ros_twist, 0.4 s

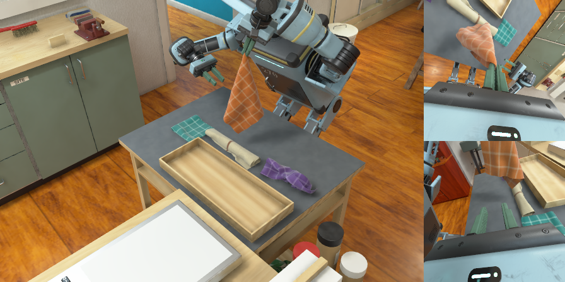R 449 -34 1026, 0 93 -37, 100 0 -1, 32. L 479 167 1234, 12 -37 -92, 33 -86 39, 3. Base. Camera 1408 1125 1890, -48 -62 -62, -76 65 -6

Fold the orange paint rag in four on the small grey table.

right_twist: {linear: {x: 0.000, y: 0.000, z: 0.000}, angular: {x: 0.00, y: 0.00, z: 0.00}}
right_gripper: {position: 0.032}
left_twist: {linear: {x: -0.002, y: 0.001, z: -0.002}, angular: {x: -0.11, y: 0.25, z: 0.47}}
left_gripper: {position: 0.005}
cmd_vel: {linear: {x: 0.000, y: 0.000}, angular: {z: 0.000}}
